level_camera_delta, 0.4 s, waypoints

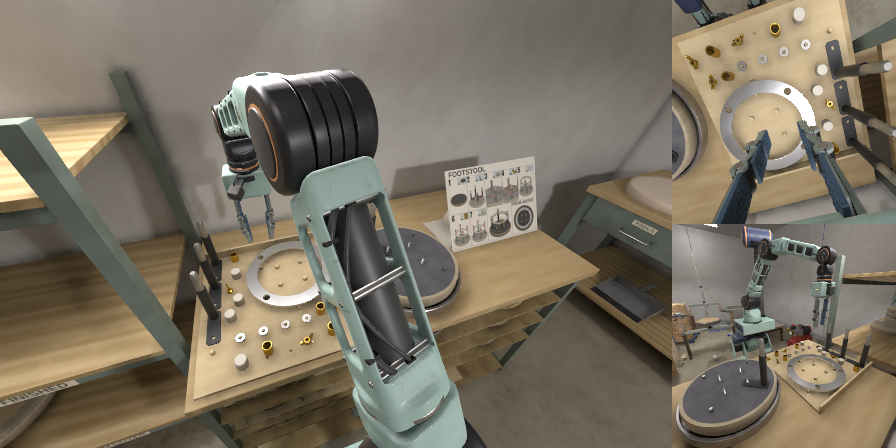R -199 430 524, 0 100 0, -96 0 -28, 42. Base. Camera 680, 0 61 79, 100 0 0

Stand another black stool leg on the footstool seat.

R359511411499511501500 B500500500
